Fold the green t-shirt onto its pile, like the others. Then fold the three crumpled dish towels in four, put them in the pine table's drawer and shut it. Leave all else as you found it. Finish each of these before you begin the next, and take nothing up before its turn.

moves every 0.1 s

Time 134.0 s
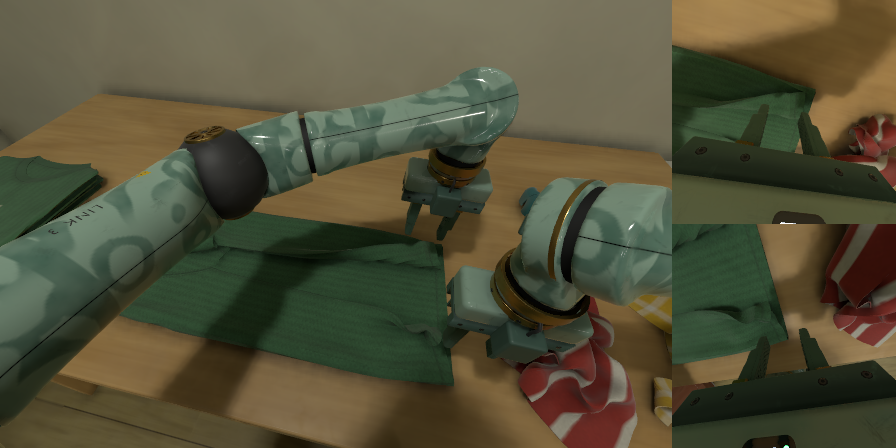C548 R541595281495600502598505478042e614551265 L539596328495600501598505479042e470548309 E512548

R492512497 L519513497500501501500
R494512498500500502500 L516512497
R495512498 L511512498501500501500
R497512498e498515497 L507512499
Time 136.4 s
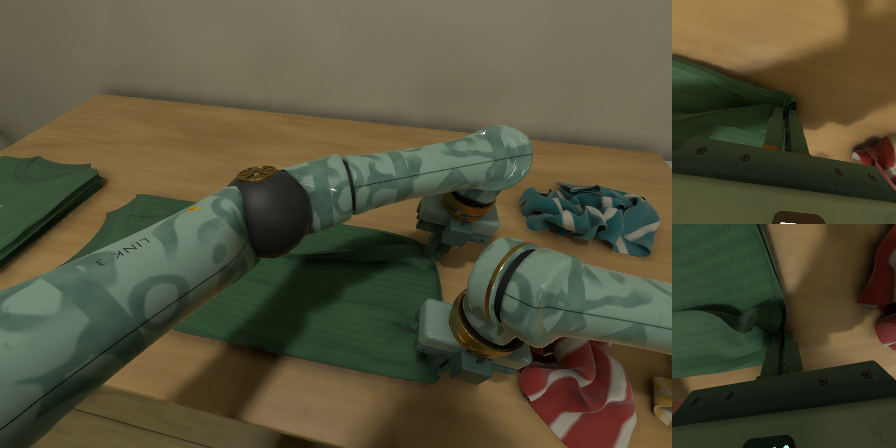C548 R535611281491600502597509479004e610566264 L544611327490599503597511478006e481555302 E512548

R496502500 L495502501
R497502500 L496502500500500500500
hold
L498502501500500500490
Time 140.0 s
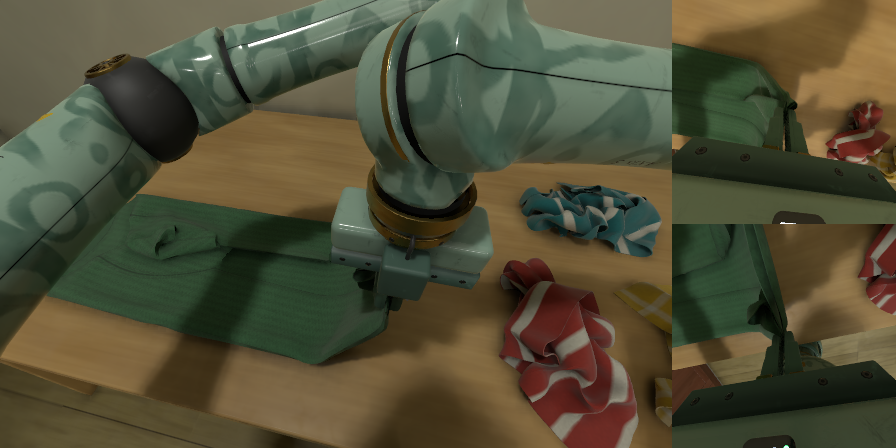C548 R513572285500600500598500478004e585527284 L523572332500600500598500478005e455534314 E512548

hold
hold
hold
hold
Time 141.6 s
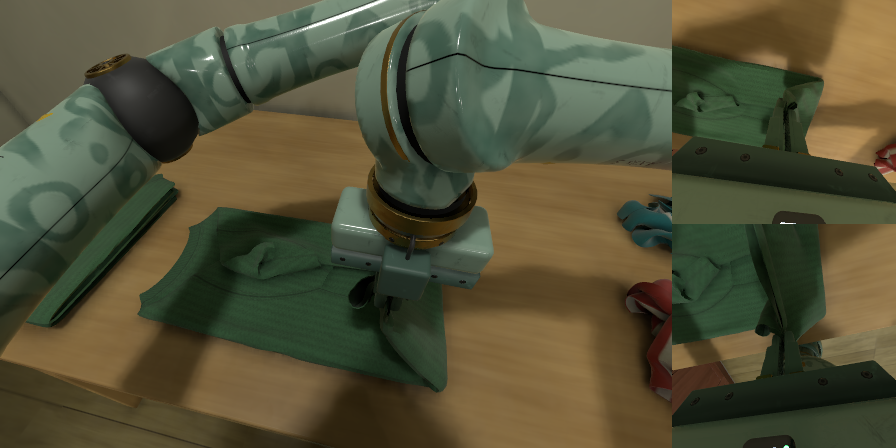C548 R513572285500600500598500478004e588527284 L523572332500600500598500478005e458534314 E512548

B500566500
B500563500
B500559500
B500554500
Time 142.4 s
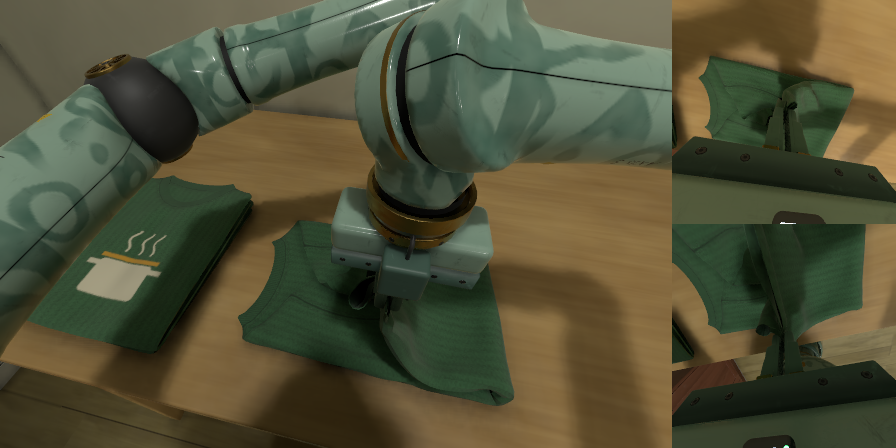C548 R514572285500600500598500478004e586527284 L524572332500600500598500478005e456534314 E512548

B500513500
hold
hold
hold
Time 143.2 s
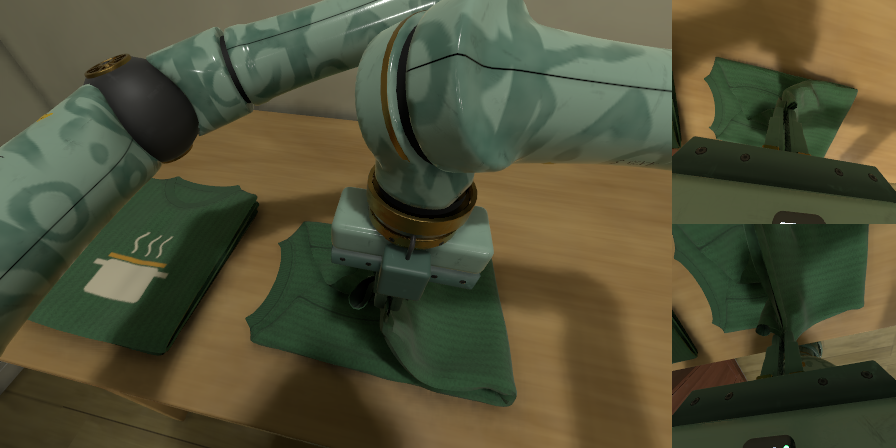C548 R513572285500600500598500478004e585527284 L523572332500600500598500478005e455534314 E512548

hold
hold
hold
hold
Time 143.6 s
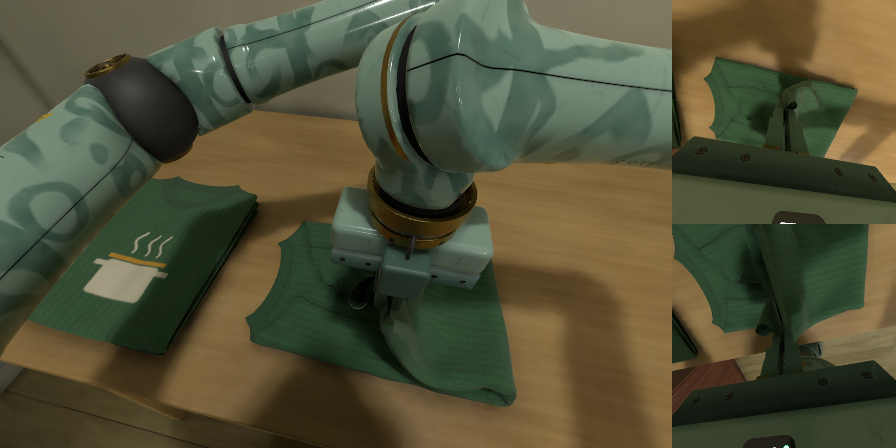C548 R513572285500600500598500478004e585527284 L523572332500600500598500478005e455534314 E512548

hold
hold
R498501500 L498501500
R489508502500500498500 L489508501500500498500
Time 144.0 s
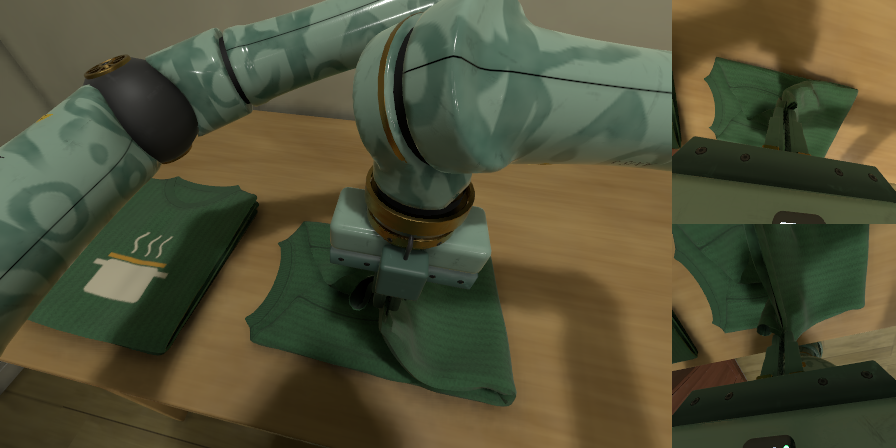C548 R513573285500600500598500478004e585528285 L523573332500600501598500478005e454534315 E512548

R478515504499500496500 L480515503499500495500
R472519505499500495500 L474519505498500494500
R474519505499500495500e467510509 L475520505498500494500
R477518504499500496500 L478519503499500495500
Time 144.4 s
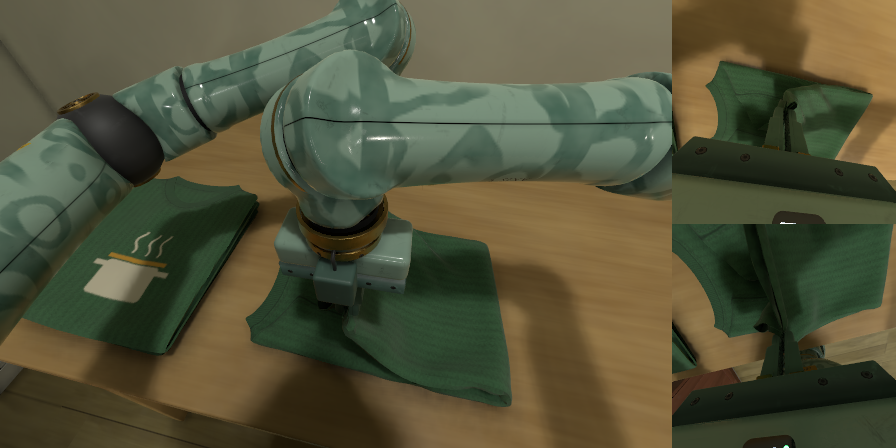C548 R502581288508600498597492478004e572530288 L513581334509600498597491478005e442543316 E512548

R477518504499500496500 L479518503499500495500
R478518504500500496500 L479518503498500494500
R479517504500500496500 L480517503498500494500e475526493
R481517504499500496500 L481517503499500494500
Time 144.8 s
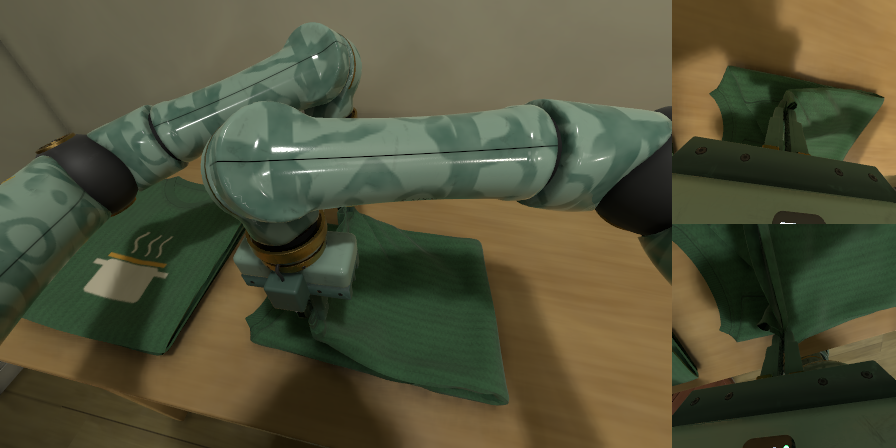C548 R493589290514599497597485478004e559534290 L504588336517598496596482479005e430553314 E512548

R482517503499500496500 L483517503499500494500
R483516502500500497500e477513499 L483516503499500493500
R483516502500500497500 L484516503498500493500
R484516503500500497500 L485516502498500493500
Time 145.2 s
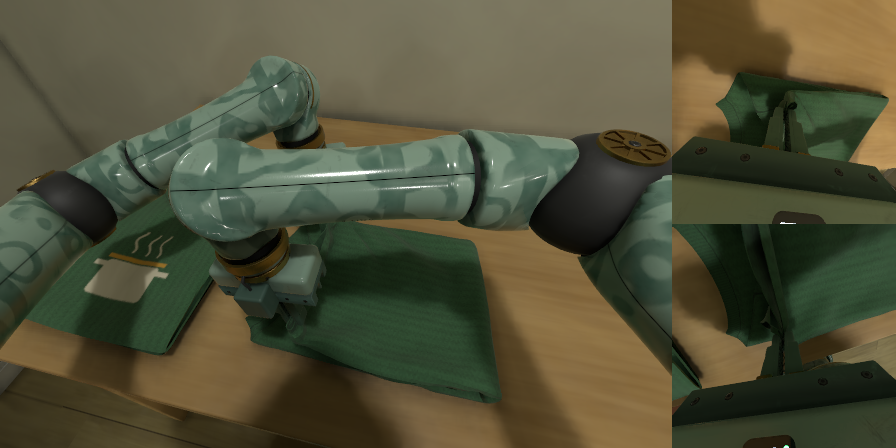C548 R486596291520598495596480479004e549539290 L497596338527596494594473479005e421562310 E512548

R485515503500500496500 L485515502499500493500
R486515502499500496500 L486514502499500493500
R487515501499500497500 L487514502499500493500
R489513501500500498500e483514496 L489513502499500493500
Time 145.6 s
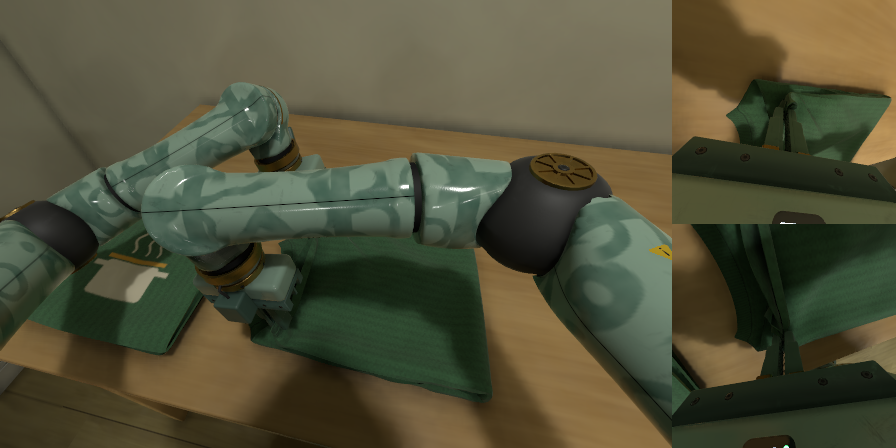C548 R480603292525597494594474479004e539542288 L492602339536593492591463480005e414569305 E512548

R491512501500500498500e486541492 L490512501499500494500
R494509502500500498500e490549490 L493508500499500496500
R498505502e495529493 L497503500499500498500
hold
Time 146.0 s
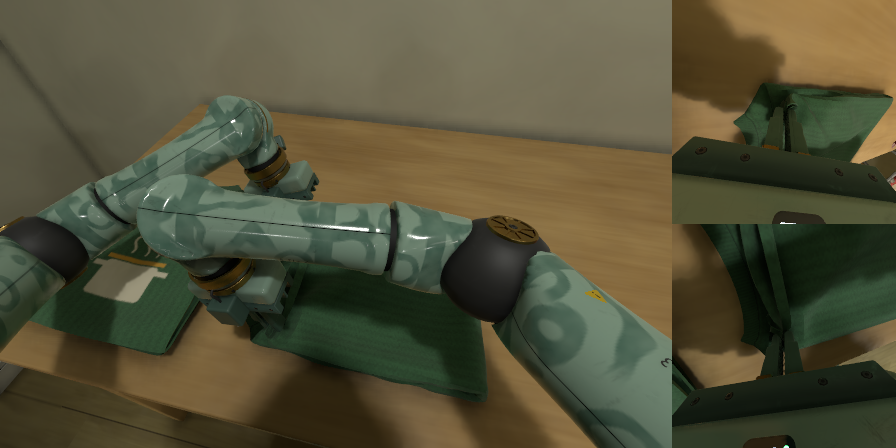C548 R478605293527596494594473479004e535556285 L489605339541591491589458480005e410573302 E512548

hold
hold
hold
hold
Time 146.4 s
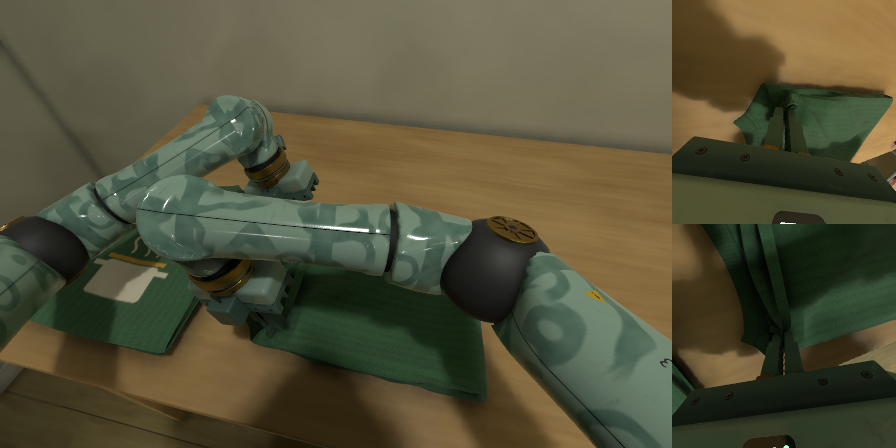C548 R478605293527596494594473479004e535556285 L489605339541591491589458480005e410573302 E512548

R497500499500500502500e501492502 L498501500500500501500
R494501500501500503500e501485503 L495502500501500502500
R494501500501500503500e501490502 L495502501501500503500
R495501500500500503510e501498501 L496501500501500504510
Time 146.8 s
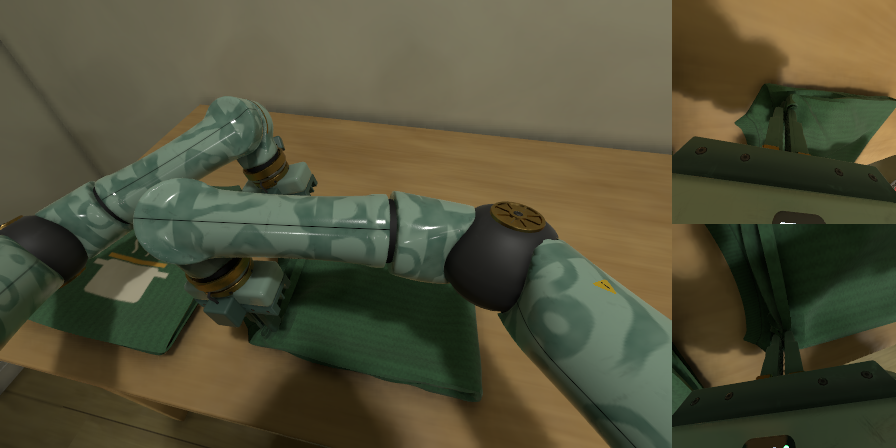C548 R476606293523597495595476479006e535553286 L488606340538592492590461480005e410572302 E512548

R497500500500500503509e503502501 L498500500501500504508
R499499499501500502522 L499499500501500504532
R500498499501500502500 L500499500501500504500
R500498499500500502532 L500498499501500505532
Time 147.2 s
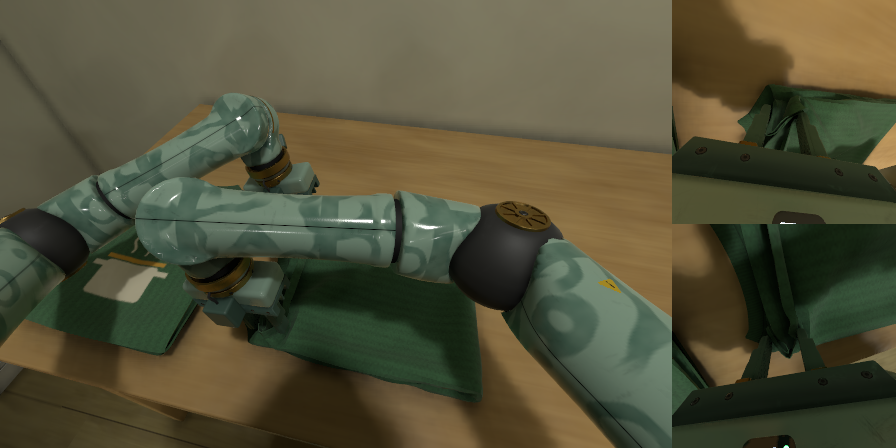C548 R475605293520598496596480479049e536553286 L487605339532594493592467479049e411571303 E512548

R499498498 L501497499501500505500
R499497498500500501500 L501496500501500505500
R499495498501500502500 L500495500501500506500
R500493499501500502500 L500493499501500506500
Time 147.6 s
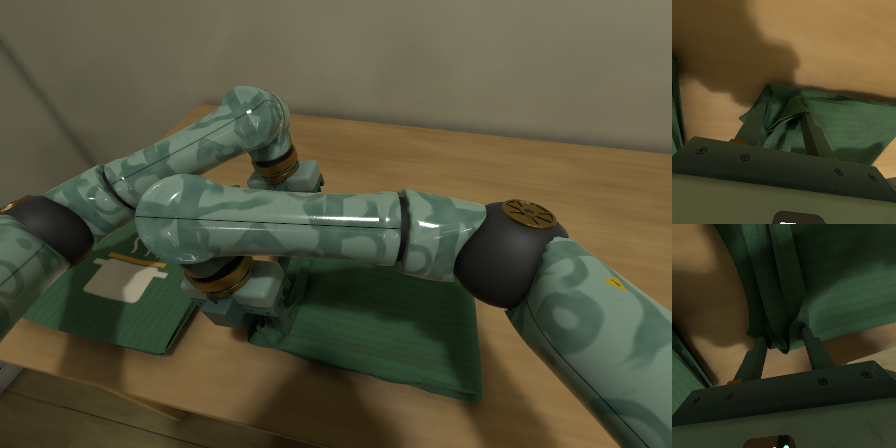C548 R475604293518598496596482479050e537553286 L487604339524597495595475479050e413568306 E512548

R500490498501500502500 L500490499502500506500
R500489498500500502500 L500489499502500507500
R500492498500500502500
L501497500
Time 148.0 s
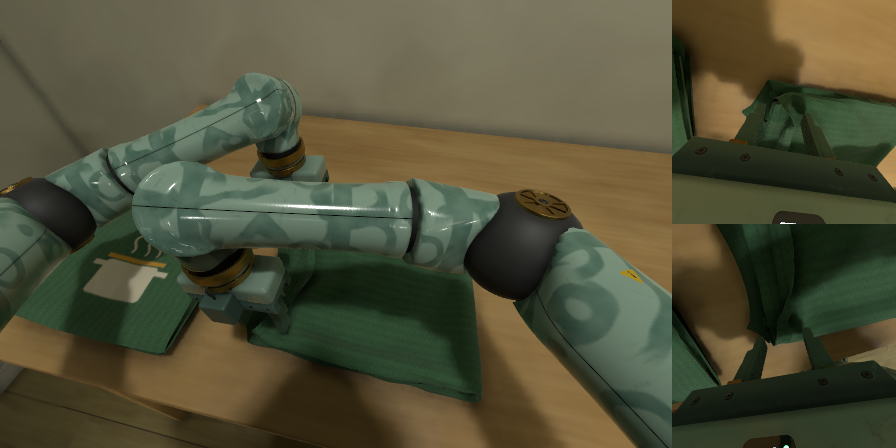C548 R475601292515599497596485479050e538550287 L487601339517598497596483479050e415563308 E512548

L500499500
hold
hold
hold
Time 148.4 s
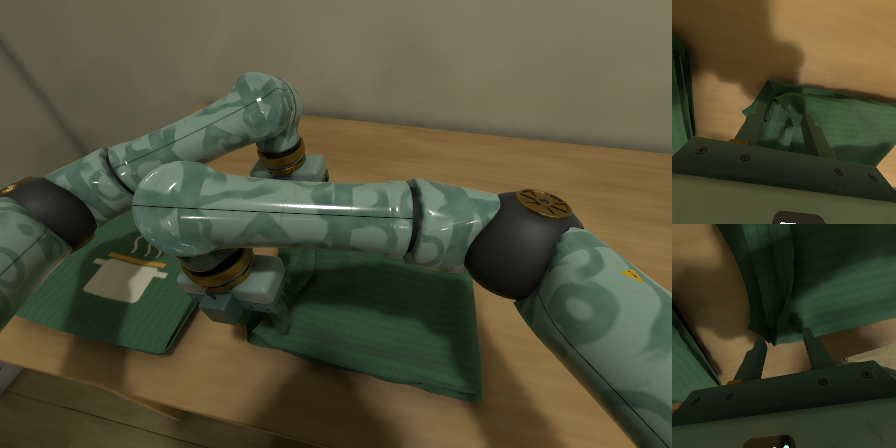C548 R475601292515599497596485479050e539550287 L487601339517598496596482479050e415563308 E512548

R500504500 L499504500
R499509501 L499509500
R498511501 L499511500
R498511501 L499510500
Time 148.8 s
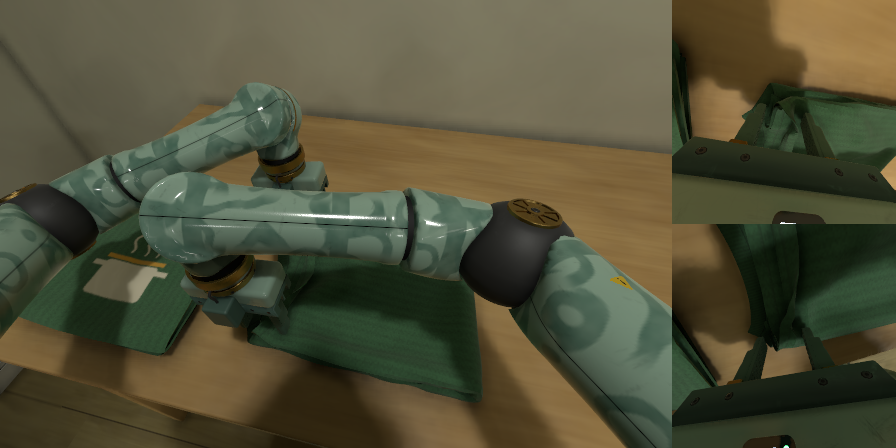C548 R474604293515599496596485479050e538553287 L487604340517598496596482479050e415565307 E512548

R499511501e498511497 L499510501500500499500
R499511501e498512496 L498511501
R499511501e498511497 L498511501e501511495
R499510501e498508498 L499510500
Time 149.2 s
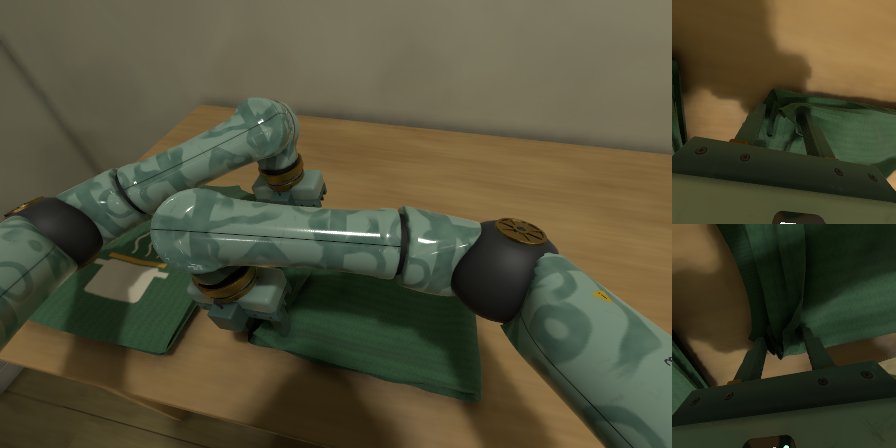C548 R474610294515599496596484479050e537557286 L486609340518598496596481479050e415569306 E512548

R499506501e498505499 L500506500
Re499502499 L500502500500500500500
R500502500
hold
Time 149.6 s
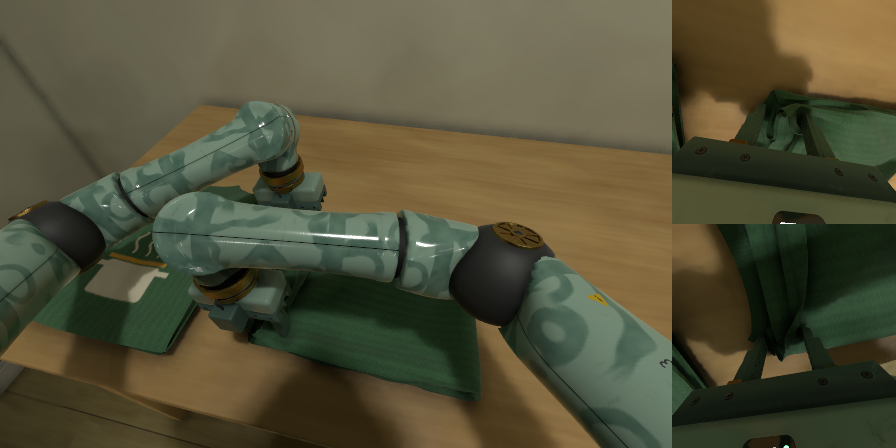C548 R474610294515599497596485479050e537559285 L486610341518598496596481479050e415570306 E512548

R500502500
hold
R500502500500500499490 L499502500500500499490
R502502500499500498500 L501502499499500497500
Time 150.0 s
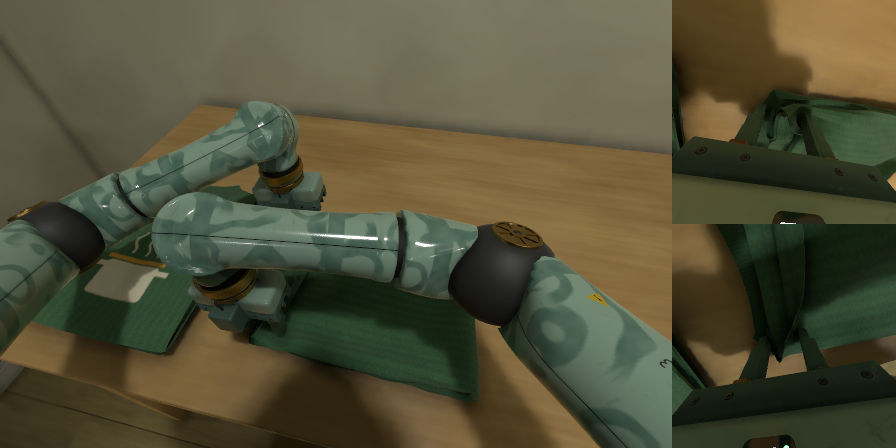C548 R474610294516599497596484479040e537558285 L486610341519598496596480479050e415570306 E512548

R504502499499500496492 L503502499499500495490
R505502499499500495500 L505502499498500493500
R506502499499500495491 L506503498498500493500
R507502499499500496500 L506504498499500494500
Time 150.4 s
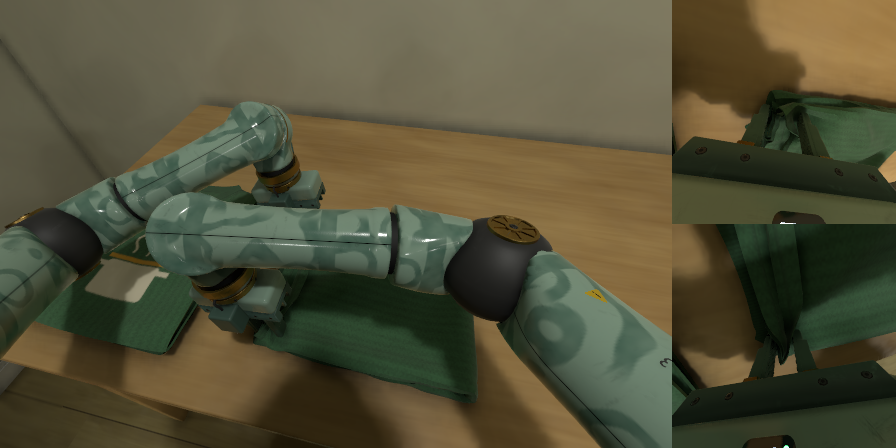C548 R476610294522598496595478479024e536556286 L488610341527596494594473479040e414572305 E512548

R506502499499500497490 L506503498499500495490
R505502499 L505503498499500497490
R504502499499500499492 L504502499500500499490
R505502499 L504502498500500499490
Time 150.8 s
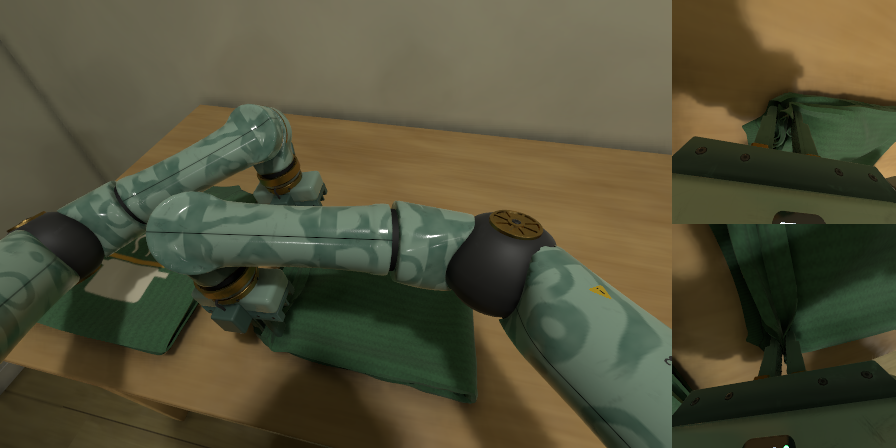C548 R477610293524597495595476479008e536555286 L490610340530595494593470479020e414573304 E512548

R505503499500500500500 L504501499500500499490
R504502499 L503501499500500500490
R504502499 L502502499500500500494
L501502500500500500494
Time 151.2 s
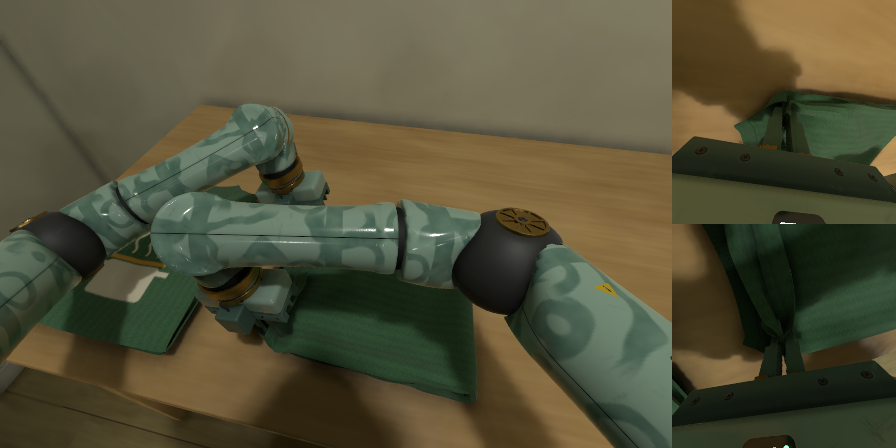C548 R478610293524597495595476479007e537555286 L491609340531595494593469479007e415573304 E512548

hold
R501503500
hold
hold
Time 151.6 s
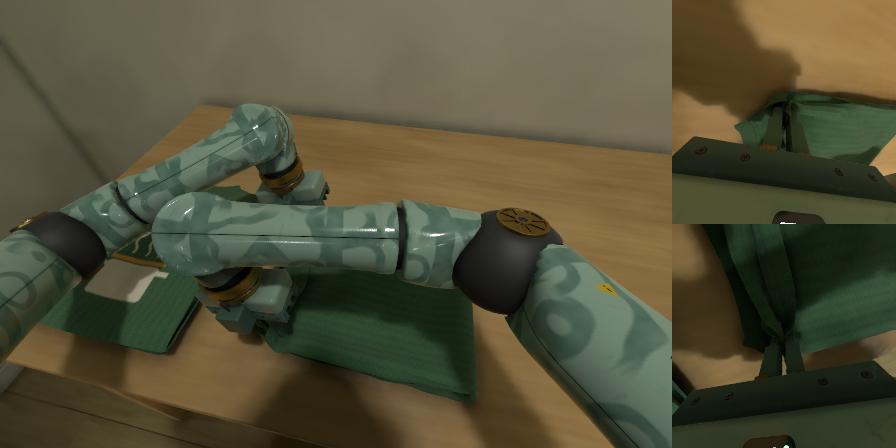C548 R478610293524597495595476479007e537555286 L491609340531595494593469479007e415573304 E512548

hold
R501498500500500502500 L499499500500500503500
R502493499500500503500 L499494500501500505500
R503489499501500504500 L501490500502500507500
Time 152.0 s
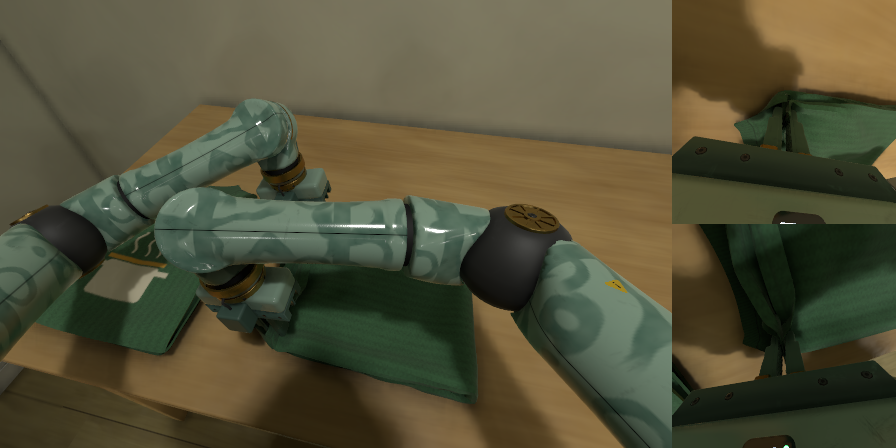C548 R479608293521598495595479479006e539554287 L491608339527596494594473479007e415571305 E512548

R503486499501500505500 L502486499502500507500
R503483499501500505500e512497503 L502483499501500507500
R503482499501501505500 L503481499501500506500
R504480499501500505500 L503479499502500507500
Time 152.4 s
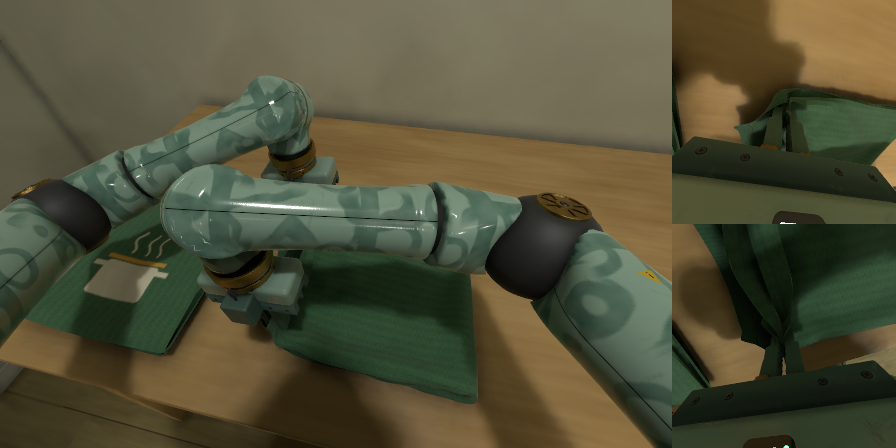C548 R480601292513599497597487478006e544552288 L492601339517598497596483479007e419564309 E512548

R505478498501500505500 L504478499502500507500
R506475497501500506500 L506475499501500507500
R507473498501500506500 L507473498501500508500
R508471498501500506500 L508470498502500508500
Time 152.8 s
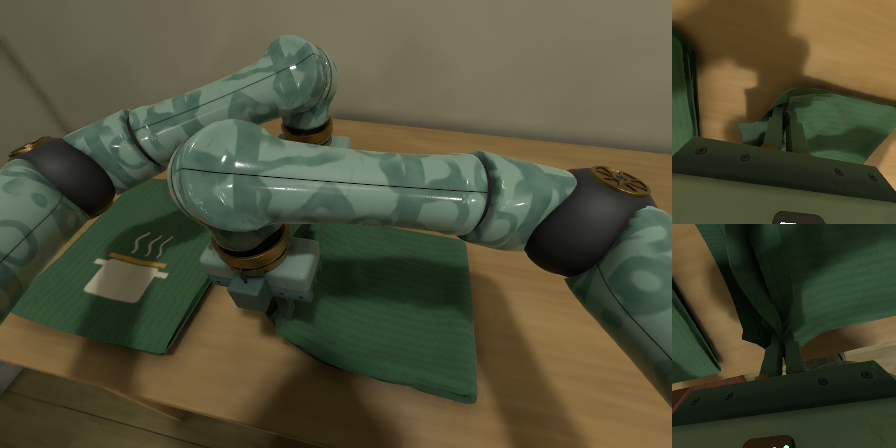C548 R483590292505600499598495478006e551546290 L494590339506600499597494478007e424553313 E512548

R508471497501500506500e518478503 L509470498501500507500
R505481498 L506480499501500505500
R502493499500500501500
hold
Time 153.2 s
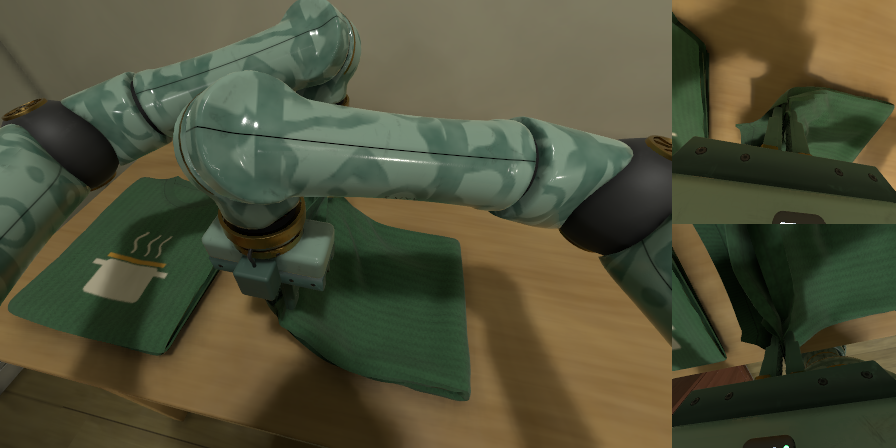C548 R485583291500600500598500478006e556540290 L496583338500600500598500479007e429544315 E512548

hold
L500499499
hold
hold
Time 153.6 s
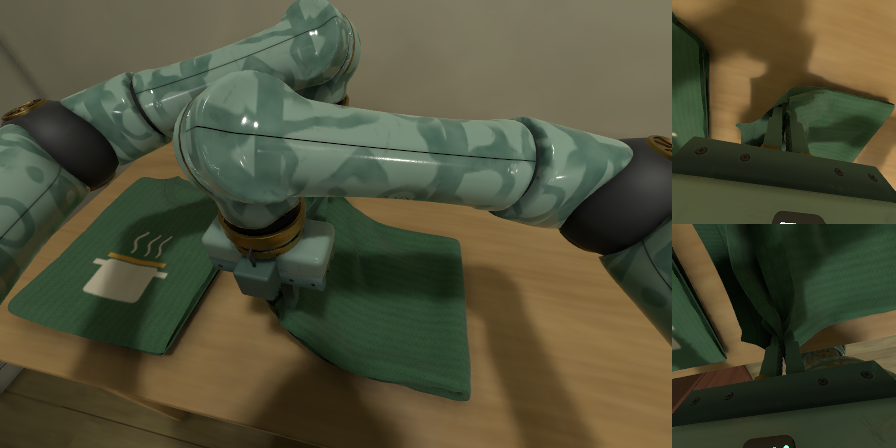C548 R485583291500600500598500478006e556540290 L496583338500600500598500478007e429544315 E512548

hold
R500499499 L500499499
R500494499e502478498 L500494499e499488498
R499488499e503457494 L500487499e498472496
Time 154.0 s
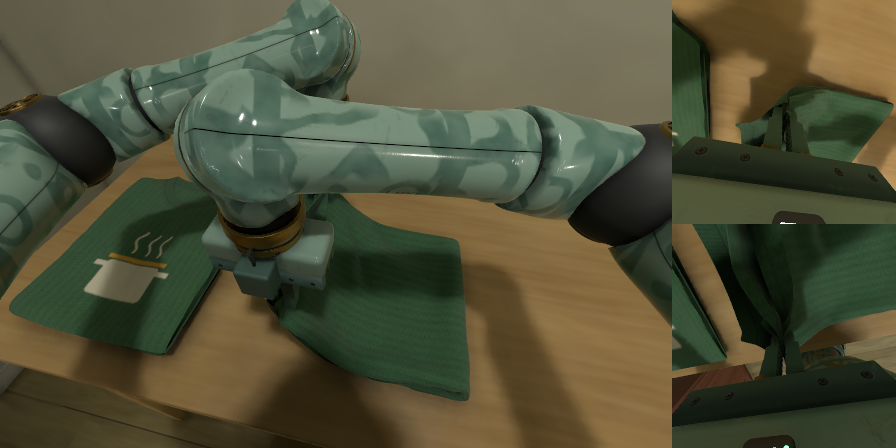C548 R485583291500600500598500478006e556538290 L496583339500600500598500479007e429544315 E512548

R499481499501500500500e502448490 L500479498e498462493
R499476498e501449488 L499475498e499460492
R500471499e500449487 L500471499e500460492
R500474500e500458488 L500475500e501466493
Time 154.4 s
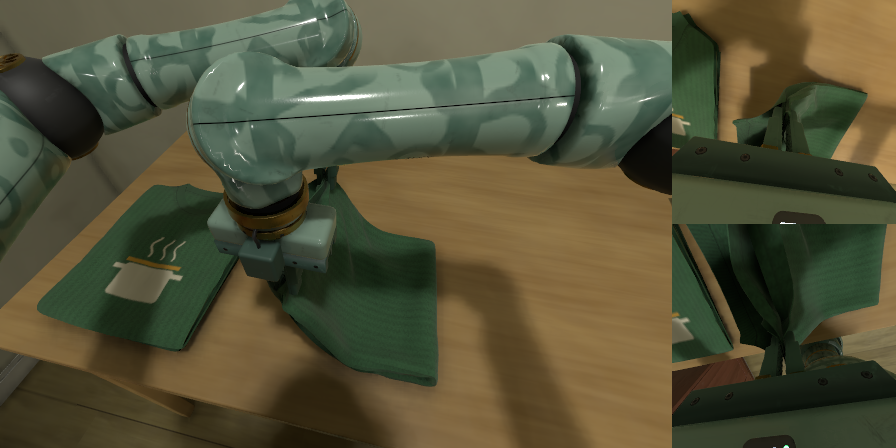C548 R485581295501600501598499478006e557524290 L497581343500600500598500478007e429536317 E512548

R500479500e500468490 L500479500e501473493
R500481499e499472491 L500480500e501476493
R500481499e499473491 L500481499501500500500e501477493
R500480499e499472491 L500480499e501476493
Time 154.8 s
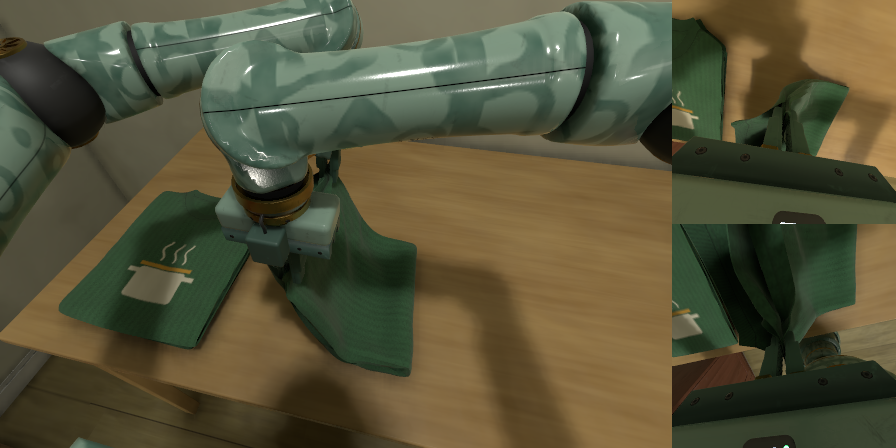C548 R486582299501600500598500478006e557520290 L498581347500600501598500478007e431533318 E512548

R500480499e499474492 L500480499e502476493
R500479500e499472491 L500479500e503475493
R500478500e498470491 L500478500e503474493
R500477499e498471491 L500478499e503475493
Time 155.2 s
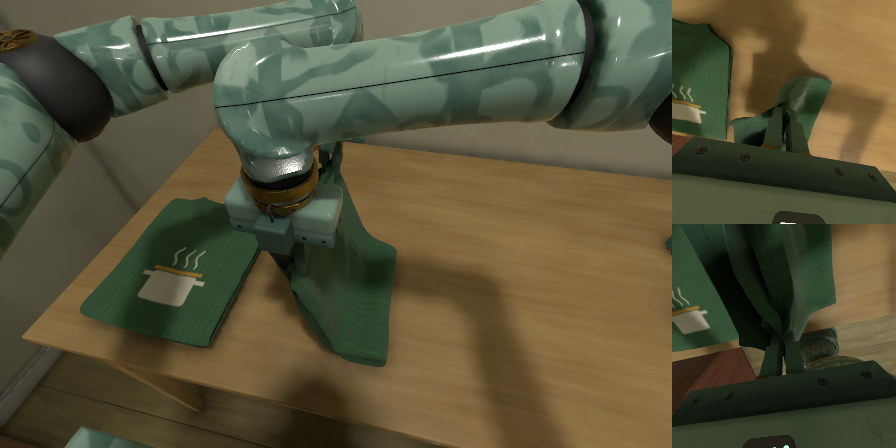C548 R487582303501600500598500478006e557517290 L499582350500600501598500478007e433532319 E512548

R500477500e498471492 L500477499e503474494
R500479500e498473492 L500479500500500500500e503476494
R500482500e498475493 L500482500e503478495
R500486500e498479494 L500486500e503482495
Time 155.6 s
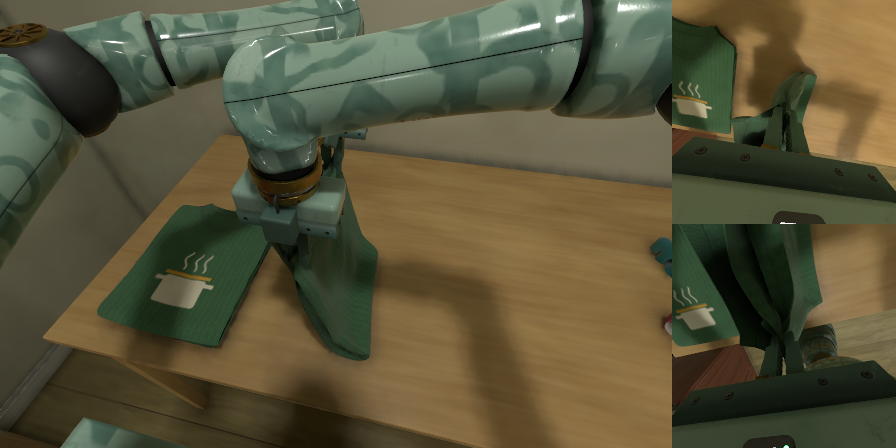C548 R488583306500600500598500478006e557515290 L499583354500600501598500478007e435531319 E512548

R500491500500499501500e498484496 L500492500500500500500e503487497
hold
R500499500500500500500
hold
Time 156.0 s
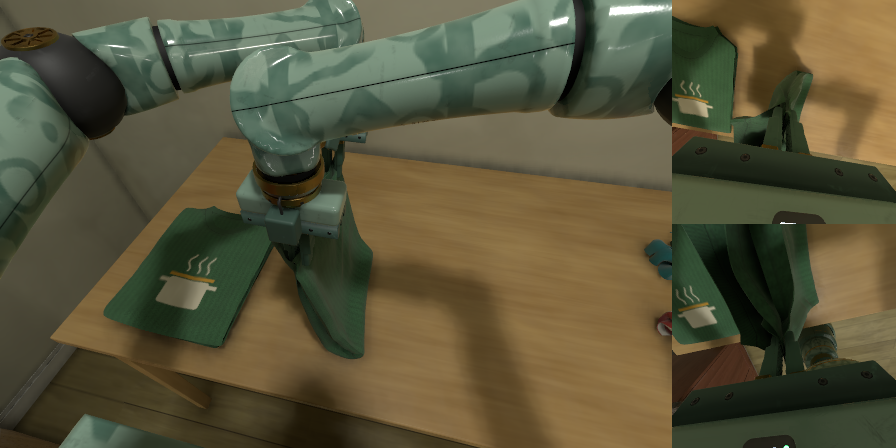C548 R488585307500600500598500478006e556513290 L500585355500600500598500478007e436531319 E512548

hold
L500498499500500500500
hold
R501495499 L500494500
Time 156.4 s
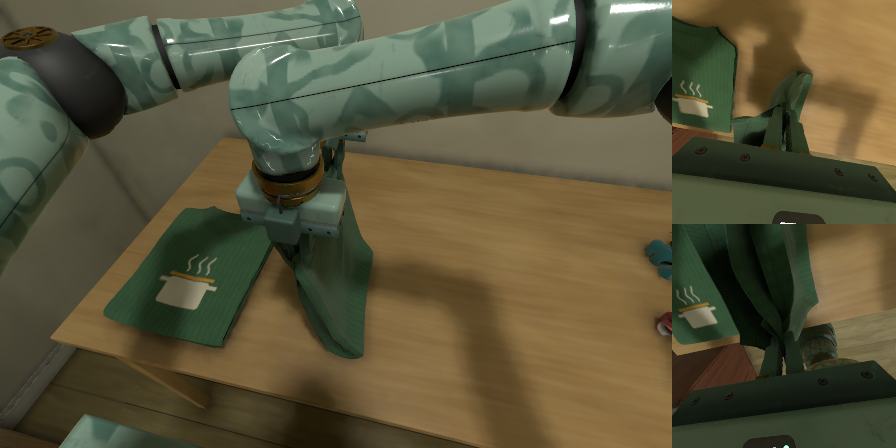C548 R488584307500600500598500478006e556513290 L500584355500600500598500478007e436530319 E512548

R503481499 L501480499
R506468499500499500500 L503467498500499500500
R507464498500498500500 L503463498500498500500
R507466498500497500500 L502466499500498500500
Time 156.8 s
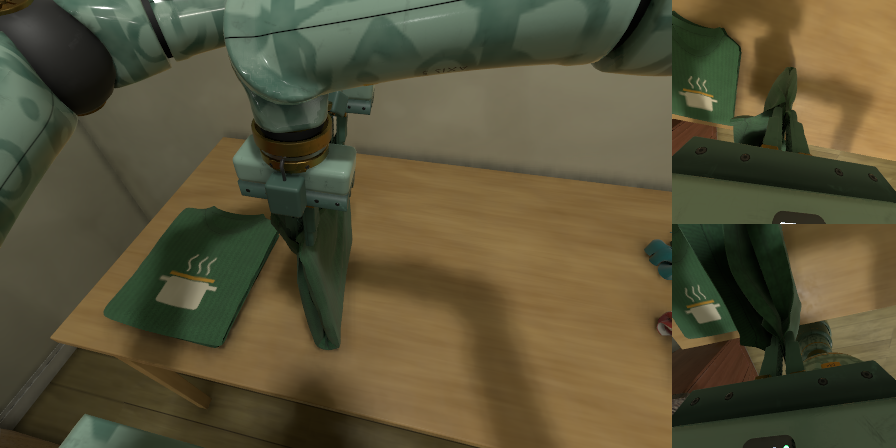C548 R490572307500600500598500480006e559507287 L500572355500600500598500480007e437524318 E512548

R507470498500497500500 L500471499500497500500
R508474497500496500500 L499474499499496500500
R509477496500494500500 L497476497499495500500
R510479494500492499500 L495478495500493500500
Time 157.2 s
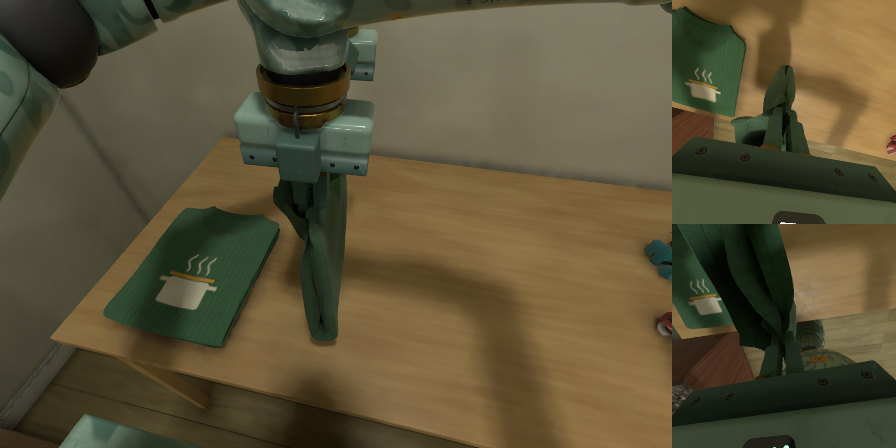C548 R494561306500600500599501487006e562501284 L500561354500600499599499487007e438517317 E512548

R510480492500489499500 L490480493500491500500
R510481490500487500500 L486481491500489500500
R511482490500484500500 L483482489500487500500
R512484490500483500500 L483484487500486501500
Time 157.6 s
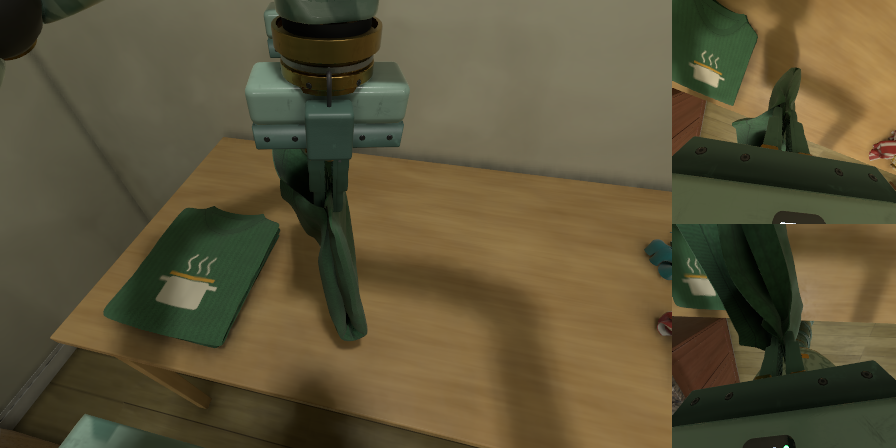C548 R499553302500600501600500509006e568499282 L494553350501600500600499504007e432510314 E512548

R511487489500482499500 L482486486500486501500
R511489490500482499500 L482488486500486500500
R509491492499482499500 L483491485499487500500
R509494495499483500500 L485494485499488500500
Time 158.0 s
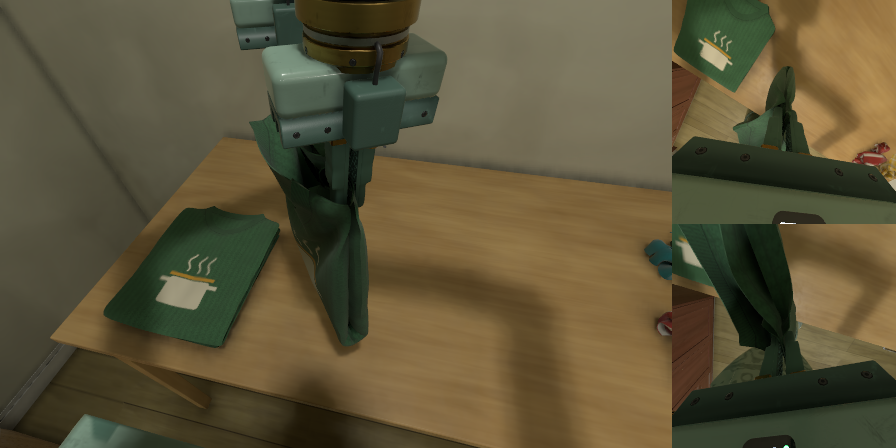C548 R503549299500600500594500535006e573498281 L486549344500600500597500523007e424505310 E512548

R509497497500485500500 L487496486499489500500
R508498497500486500500 L489497486500490500500
R507498497500486499500e506508503 L489497485500491500500
R507498497500486500500 L489498484500491500500
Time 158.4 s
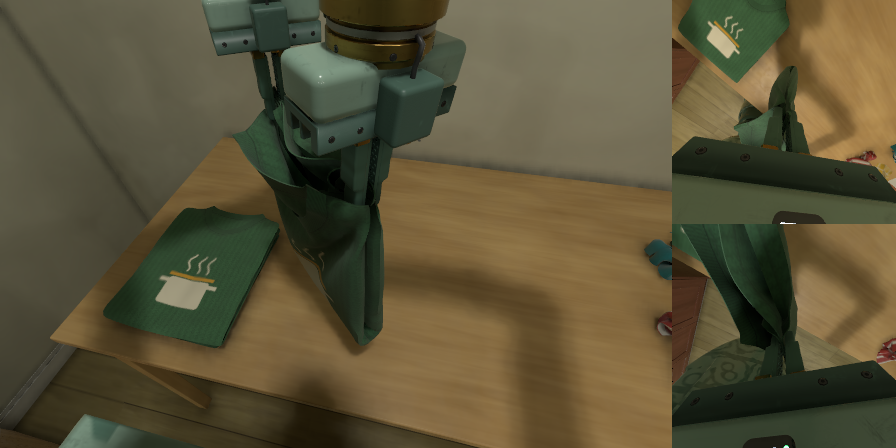C548 R506548298500600500584500554006e576501282 L481548338501600500593499537007e417502306 E512548

R507498498500486500500 L489498484499491500500
R508498498500486499500 L489498484499491501500
R507499498500486499500 L490498483500491500500
R506499498500486500500 L490498482500492500500
